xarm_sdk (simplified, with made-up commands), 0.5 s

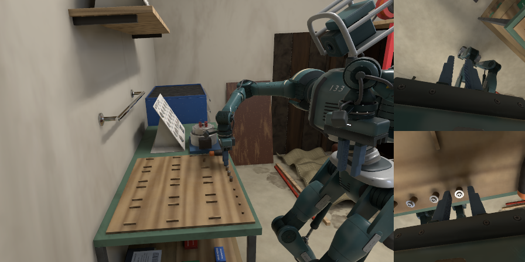R 425 -239 34, -1 0 -100, -10 -99 0, 32. L 298 361 266, -1 0 -100, 30 -95 -1, 21. Base. Camera 703 823 536, -13 -94 -30, -99 16 -5
right.set_servo_cartesian([424.7, -238.9, 33.7, -180.0, 0.7, -6.0])
right.set_gripper_position(247)
left.set_servo_cartesian([297.6, 361.4, 266.4, -179.7, 0.4, 17.5])
left.set_gripper_position(162)
base.move(0.0, 0.0, 0.0)

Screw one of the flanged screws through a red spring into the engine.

right.set_servo_cartesian([424.6, -239.0, 34.7, -179.6, 0.4, -6.0])
right.set_gripper_position(77)
base.move(0.1, -0.1, 0.0)
